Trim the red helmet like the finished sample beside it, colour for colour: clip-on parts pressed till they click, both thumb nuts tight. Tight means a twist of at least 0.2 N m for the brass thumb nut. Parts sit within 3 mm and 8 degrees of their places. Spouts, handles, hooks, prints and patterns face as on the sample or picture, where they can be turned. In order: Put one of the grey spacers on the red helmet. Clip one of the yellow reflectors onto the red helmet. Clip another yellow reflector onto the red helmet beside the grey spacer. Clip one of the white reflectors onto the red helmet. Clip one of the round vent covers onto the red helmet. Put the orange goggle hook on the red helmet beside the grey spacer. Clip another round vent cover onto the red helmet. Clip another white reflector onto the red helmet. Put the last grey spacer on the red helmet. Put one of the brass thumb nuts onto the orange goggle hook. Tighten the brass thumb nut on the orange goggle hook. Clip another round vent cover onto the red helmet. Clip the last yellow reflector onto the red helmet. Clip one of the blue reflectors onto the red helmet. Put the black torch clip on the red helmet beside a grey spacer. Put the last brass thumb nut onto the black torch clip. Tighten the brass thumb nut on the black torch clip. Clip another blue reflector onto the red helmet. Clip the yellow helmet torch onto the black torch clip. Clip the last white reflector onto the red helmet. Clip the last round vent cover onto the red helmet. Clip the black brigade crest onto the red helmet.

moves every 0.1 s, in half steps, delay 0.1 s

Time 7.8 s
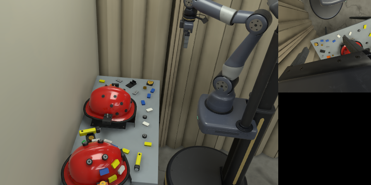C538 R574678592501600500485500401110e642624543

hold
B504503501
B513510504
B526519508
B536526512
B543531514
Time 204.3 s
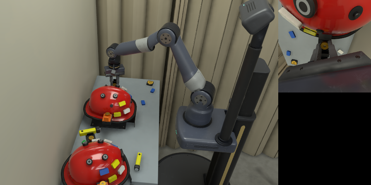C538 R477749584501600499402501481023e544649555

R502498500500608500500
R502498500498608500500
R502498500498608500500
R502498500500610500500
R502498500500610500500
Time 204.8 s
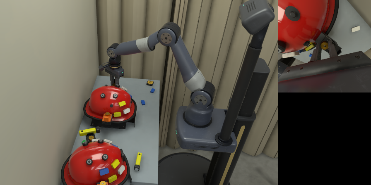C538 R477749584500600499431501573023e545649555

R502498502500610500500
R502498502500602500500
R502498500500576500500
R502498500500548500510
R502498500498522500505
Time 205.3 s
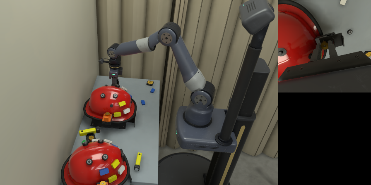C538 R477749584499600500514500599028e545648555

hold
R502500500500500500500
hold
hold
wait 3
R502498500500456500500
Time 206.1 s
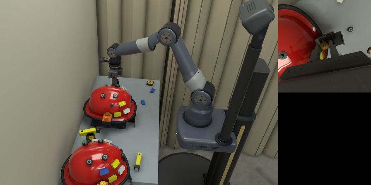C538 R477749584499600500516500599028e545648555

R502498500500410500500
R502498500500394500500
R502498498502392500500
R502500498502390502500
R502500498500392500500
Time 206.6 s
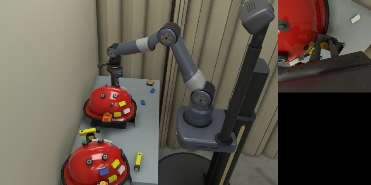C538 R477749584500600499438500579028e545649555

R502498500500392500500
R502498500500390500500
R504498501500390500500
R502500500502392500500
R502500500502392500500
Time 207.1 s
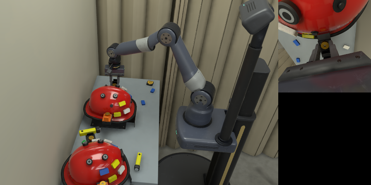C538 R477749584501600499401500489028e545649555

R502498500500392500500
R502498500500392500500
R502500500500392500500
R502500498502390500500
R502498500502392500500
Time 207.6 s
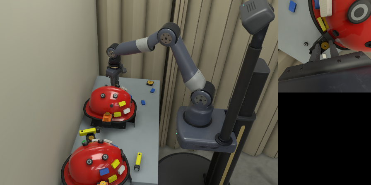C538 R477749584501600500456500410028e545649555

R500498500502392500500
R500498500500392500500
R502498500500392500500
R502498500502392500500
R502500500502390500500
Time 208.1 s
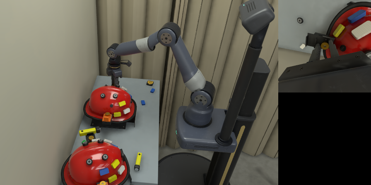C538 R477749584500600501561501421028e545648554

R500500500502390500500
R502498500500392500500
R502498500500392500500
R502498500502392500500
R500498500502390500500
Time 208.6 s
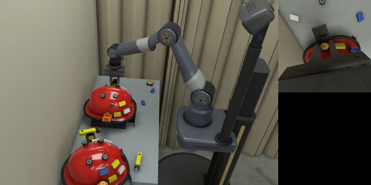C538 R477749584499600501600501501028e545648555

R500498498502392500500
R502500498500398500500
R502498500500424500500
R502498500500454500500
R502498500500478500500
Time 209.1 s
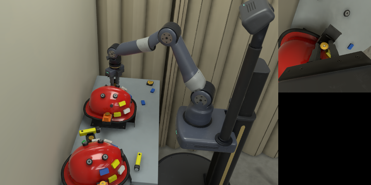C538 R477749584499600500565501576028e545648555

hold
hold
R502500500500500500472
hold
hold
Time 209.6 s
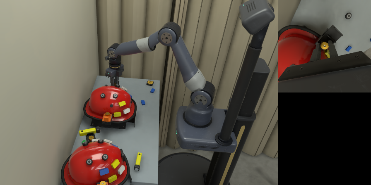C538 R477749584499600500560501580024e545648555

hold
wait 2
R502498500500546500500
R502498502500590500500
R502498502500606500500
R502498502500608500500
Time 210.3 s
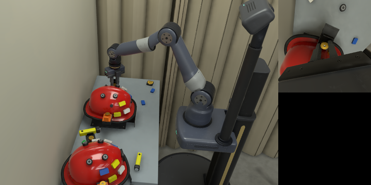C538 R477749584499600501592501539024e545648554

R502498502500610500500
R502498502500610500500
R502498502498610502500
R502498502498608502500
R504498501500610500500
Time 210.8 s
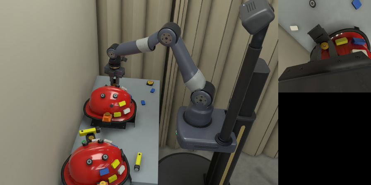C538 R477749584500600501587501451024e545648554

R504498501500610500500
R504498501500608500500
R504498501498608500500
R504498501498608500500
R504498501498608500500
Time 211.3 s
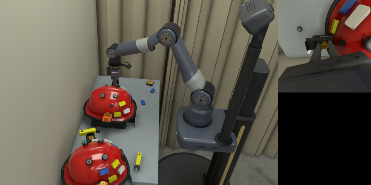C538 R477749584501600501503501400024e545649554

R502498500498608500500
R502498500498610500500
R502498500498608500500
R502498500498610502500
R502498500500610502500
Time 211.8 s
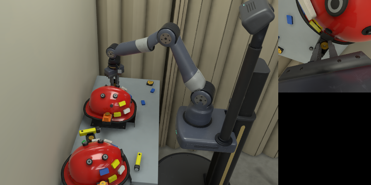C538 R477749584502600500417501444024e544649555

R502498500500608502500
R502498500500608502500
R502498500500608502500
R502498500500610502500
R502498500500608502500
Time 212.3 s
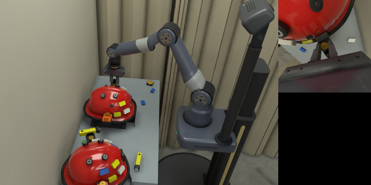C538 R477749584500600499409501540024e545649555

R502498500500610500500
R502498500500610500500
R502498500498608500500
R502498500498604502500
R502498500500578502500
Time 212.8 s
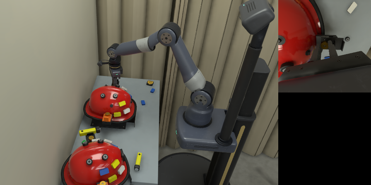C538 R477749584499600500486500599024e545649555

R502498500500546500510
R502498500498522500504
hold
R502500500500500500500
hold
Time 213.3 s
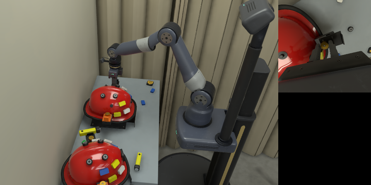C538 R477749584499600499517501599028e545648555

hold
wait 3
R502498500500458500500
R502498500500416500500
R502500500502400500500
R502500500502402500500
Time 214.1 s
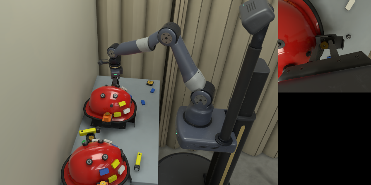C538 R477749584499600499477501597028e545649555

R502498498500400500500
R502498498500398500500
R502500500500398500500
R502500500500398500500
R502498500500398500500
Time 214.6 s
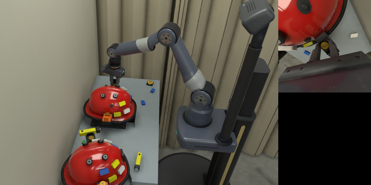C538 R477749584500600499408501539028e545649555

R502498500502400500500
R502500500502400500500
R502500498500400500500
R502498498500400500500
R502498500500400500500
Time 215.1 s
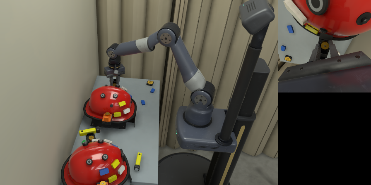C538 R477749584501600500419501441028e545649555

R502498500500400500500
R502500500500400500500
R502500500502400500500
R502498500502398500500
R500498500502400500500
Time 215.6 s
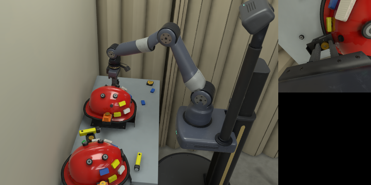C538 R477749584501600501491501400028e545649555

R500498500500400500500
R502498500500400500500
R502498500502404500500
R502500500502428500500
R502498500500456500500
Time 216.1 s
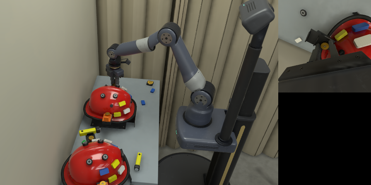C538 R477749584500600502575501434028e545648554

R502498500500480500500
R500498500500494500500
hold
R502500500500500500472
hold
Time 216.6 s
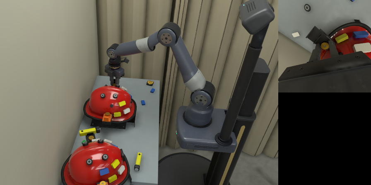C538 R477749584500600501581501442027e545649554

hold
hold
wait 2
R502498500500546500500
R502498498500590500500
R502498498500606500500
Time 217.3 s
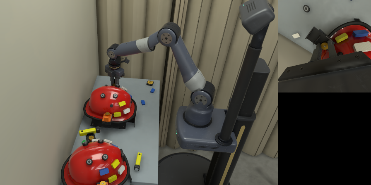C538 R477749584500600501566501425022e545649554

R502498498500608500500
R502498498500608500500
R502498498498608502500
R502498498498608502500
R502498498498608500500
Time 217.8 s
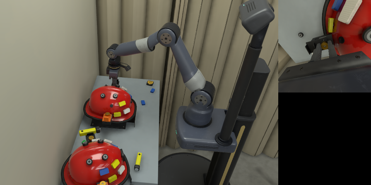C538 R477749584501600501482501402022e545649554

R500498498498608500500
R500498498498610500500
R500498498498610502500
R500498498500608502500
R500498498500610500500
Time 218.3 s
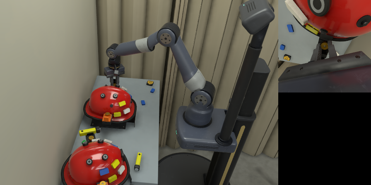C538 R477749584501600500407501463022e544649555

R500498500498606500500
R500498500498580502500
R502498500500550502500
R502498500500526500500
hold
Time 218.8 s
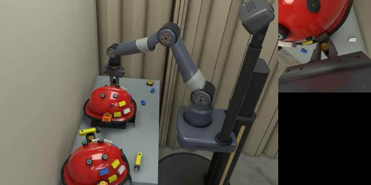C538 R477749583500600499408500540024e545649555

hold
R502498500500502500510
R500496500500500500504
hold
hold
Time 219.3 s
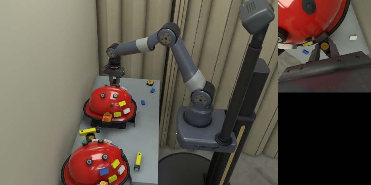C538 R477749583500600498409501541028e544649555

R502500500
hold
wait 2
R504476501502498500500
R510458500504494501500
R539464499506486499500
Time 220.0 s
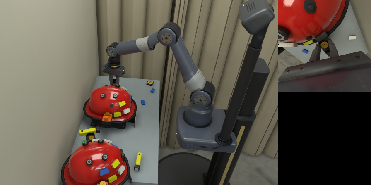C538 R477746584500600499408500540028e545648555

R571488495509480498510
R587514497513474499500
R589536498515472499500
R588550499515470499500
R582554498515470497500
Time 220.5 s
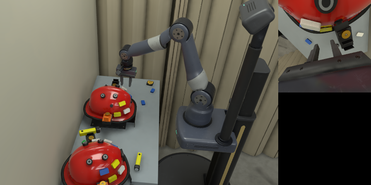C538 R496748583500600510402498519038e557640550

R578558499515470497500
R578560499515470497500
R572560500513472499500
R564558500511476498500
R549550501509482498500
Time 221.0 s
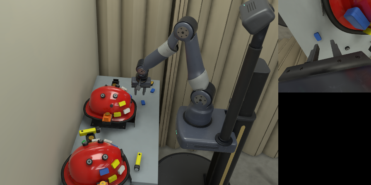C538 R517765583497597522400499492038e562638549

R532540503506488499500
R516522504
R504506501502498500500
hold
hold
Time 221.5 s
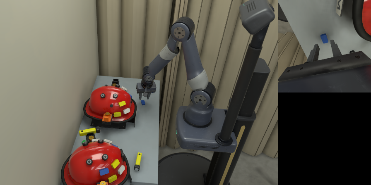C538 R522772583495596526401500483038e559640551

hold
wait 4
R499518506
R498536510498500500500
R499540512
R499534512
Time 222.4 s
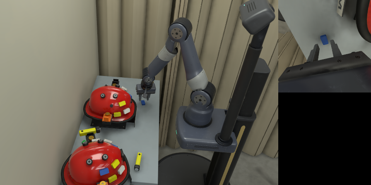C538 R522776584496597525401500484038e555642553

R498526508
R499518506500502500462
R501510504
R502506502500500500500
hold
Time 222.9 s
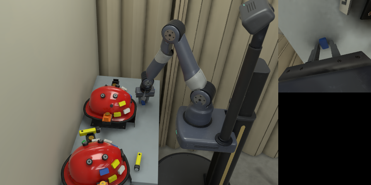C538 R522782587496597525401500484029e550646558

hold
hold
hold
R503478495502496498500
R507454489505492497500
R512440474510486492500
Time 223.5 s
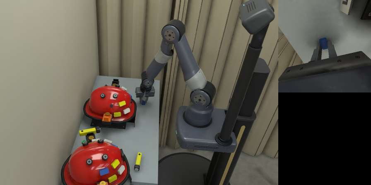C538 R522781586496597526401501483021e551645557

R516434458515478487500
R513432450518474486500
R510436447518474486500
R506440448518472486500
R501444449518472484500
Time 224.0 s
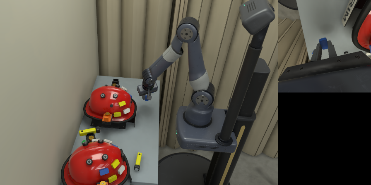C538 R525763575500592539407514465021e565636541

R495448448518472484500
R490452446518474486500
R488456446518474486500
R483458449516474485500
R477462450516472483500
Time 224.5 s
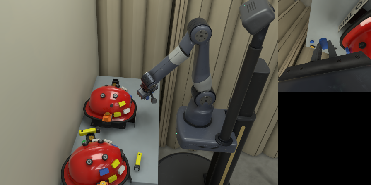C538 R523749560500584554422534447021e574633532

R473464449518472484500
R469468448520472486500
R464470449518472486500
R460474450518474486500
R456476451518474486500
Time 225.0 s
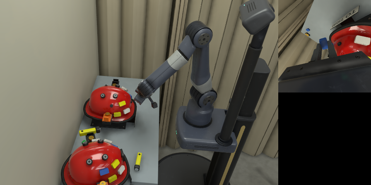C538 R514739545495573568447556436021e570634523

R452480450518472486500
R449484454518472486500
R443488454518472486500
R438492455518472486500
R432496456518472486500
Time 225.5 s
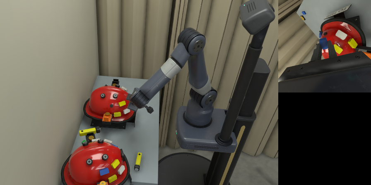C538 R500734531486562577472572437021e560640513

R427502461518472486500
R425508469517472487500
R424514475517474487500
R441518491514480491500
R457520507510484494500
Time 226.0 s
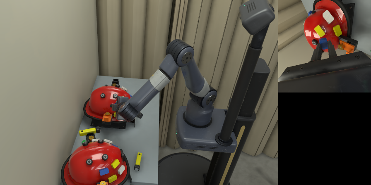C538 R482736522475552582495583445021e550648506

R479514510505490497500
R494504507
hold
hold
hold
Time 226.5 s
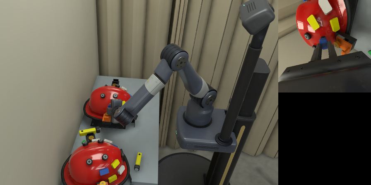C538 R476739523471549582502586449021e545651504

hold
hold
R503498503
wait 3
R500502510
R498506516500502498500
R498508518
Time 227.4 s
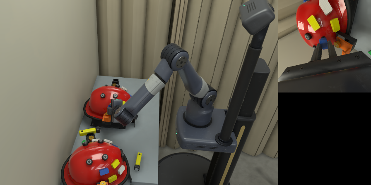C538 R476739524471549582502586449021e545651505

R496506516
R499504514
R501504515
R501506515
R501506513
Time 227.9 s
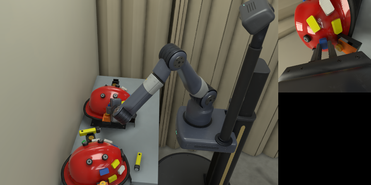C538 R475741527472549583502586449021e544651506

hold
R503500505
hold
hold
R500504510
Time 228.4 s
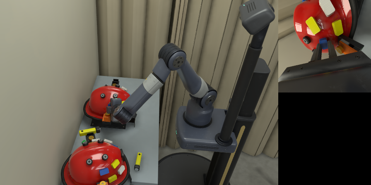C538 R475742529472549582502586449021e543651507

R500508516
R499510522
R500514527
hold
R499514522500502498500
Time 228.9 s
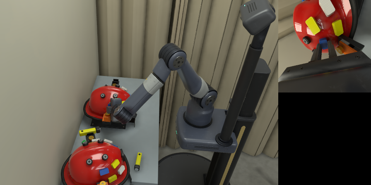C538 R475742529471549582502586449021e543651507

R501508515
R501502506
R502500500
R502496498
R502496498
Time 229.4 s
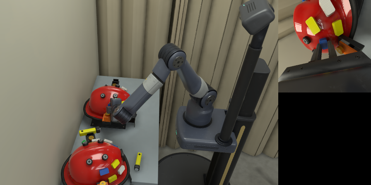C538 R475742529472549583502586449021e543652507

hold
hold
R502496500500500500510
R502498502500500500506
hold
hold
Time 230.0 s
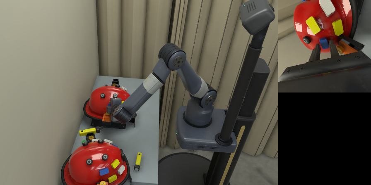C538 R475742529472549583502586449027e543651507

hold
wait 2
R504488482496500499500
R511478461492502498500
R525472444482506498500
R537474435474508496540
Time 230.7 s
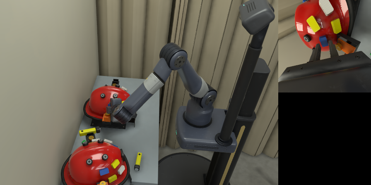C538 R476739523474553581502584446027e547649506

R547484427468510497540
R549496427468512495540
R548506431468512495540
R548516435466510494540
R547526437466510494540
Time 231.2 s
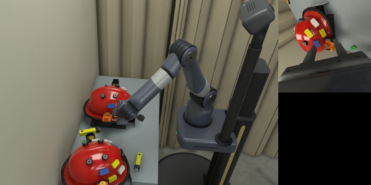C538 R487737505482573566499567426060e555645505

R546532441466510494540
R544538442466512494532
R541540444466512496500
R539546445466510494500
R541550448466510494500
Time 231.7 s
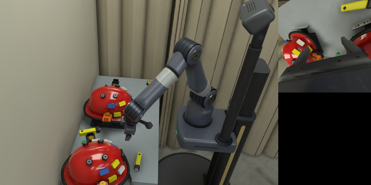C538 R500747487491591539493539408109e559643505

R538554451466510494500
R536558451466510496500
R533562452468510497500
R532562458470510495500
R524556468474508496500
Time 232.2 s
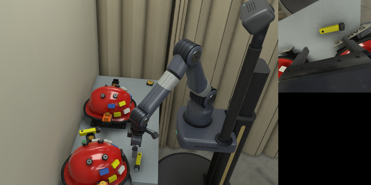C538 R510764473498599511485511402110e557645503

R517544479482506498500
R508524490490502498500
hold
hold
hold
